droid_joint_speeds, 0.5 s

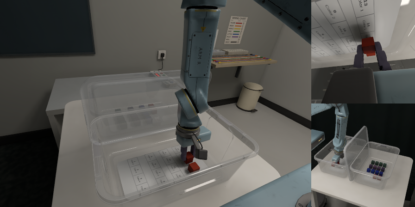R joints -6 56 1 131 27 -1 -21, 395 44 43, -11 0 -99, 2 -100 0, 25. Torso joints 595. Base. Camera 100 298 441, 79 -37 -49, -39 -92 6

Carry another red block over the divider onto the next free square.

[-0.25, -0.49, -0.32, 0.06, -0.17, 0.57, -0.10, 1.00, 0.000, 0.000, 0.000, 0.000]
